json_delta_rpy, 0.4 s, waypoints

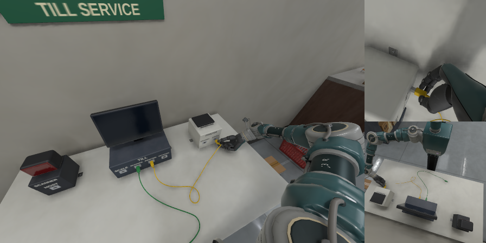R 471 -422 50, 36 93 -11, -2 -11 -99, 9, tips 13 33 124, 23 58 125, 6 56 125, -10 43 55, -22 42 51. Base. Camera 128 -39 648, 68 -28 -67, -38 -92 0

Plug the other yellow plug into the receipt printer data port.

{"arm": {"position": {"x": -5.8, "y": 0.7, "z": 0.9}, "rotation": {"roll": 0.0, "pitch": -0.2, "yaw": -0.2}, "grip": 0.00, "thumb": {"thumb_x": 3.2, "thumb_y": 16.4, "thumb_z": -5.1}, "index": {"index_x": -0.9, "index_y": -6.4, "index_z": -2.2}, "middle": {"middle_x": -0.4, "middle_y": -8.3, "middle_z": -4.0}, "ring": {"ring_x": -0.3, "ring_y": -0.6, "ring_z": 0.1}, "little": {"little_x": 0.3, "little_y": 0.0, "little_z": -0.1}}, "base": {"forward": 0.2, "left": 0.0, "turn_left": 0.1}}
